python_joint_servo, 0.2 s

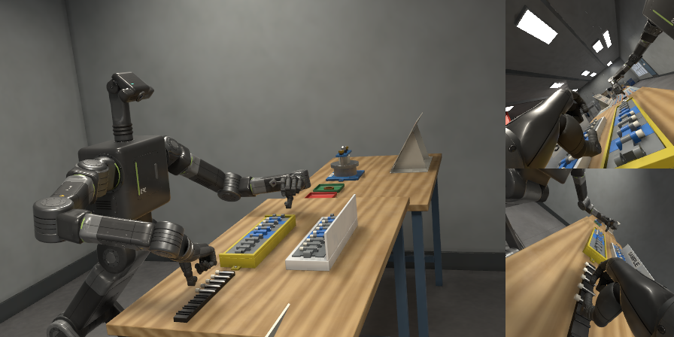R joints 74 72 -82 80 140 -78 -93, 418 -355 47, 0 28 -96, 0 96 28, 9, tips 18 30 106, 18 64 108, 7 43 74, -10 40 66, -22 39 60. L joints 35 44 -22 76 139 -79 -83, 476 213 103, 8 -81 -58, -5 57 -82, 22, tips 17 -22 107, 17 -73 108, 6 -44 74, -10 -40 66, -21 -39 59. Torso joints 295. Base. Camera 1112 -1604 580, -37 91 -18, 93 36 -11
right.servo_j([1.289, 1.260, -1.424, 1.396, 2.444, -1.362, -1.630])
right.gripper.move(0.009)
right.move_thumb(0.018, 0.030, 0.106)
right.move_index(0.018, 0.064, 0.108)
right.move_middle(0.007, 0.043, 0.074)
right.move_ring(-0.010, 0.040, 0.066)
right.move_little(-0.022, 0.039, 0.060)
left.servo_j([0.616, 0.772, -0.388, 1.325, 2.433, -1.378, -1.448])
left.gripper.move(0.022)
left.move_thumb(0.017, -0.022, 0.107)
left.move_index(0.017, -0.073, 0.108)
left.move_middle(0.006, -0.044, 0.074)
left.move_ring(-0.010, -0.040, 0.066)
left.move_little(-0.021, -0.039, 0.059)
torso.move(0.295)
base.move(0.000, 0.000, 0.000)

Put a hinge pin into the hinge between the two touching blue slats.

right.servo_j([1.248, 1.249, -1.428, 1.376, 2.447, -1.349, -1.676])
right.move_index(0.017, 0.064, 0.108)
right.move_ring(-0.010, 0.041, 0.065)
right.move_little(-0.021, 0.039, 0.060)
left.move_middle(0.007, -0.043, 0.073)
left.move_ring(-0.010, -0.040, 0.065)
left.move_little(-0.021, -0.040, 0.059)
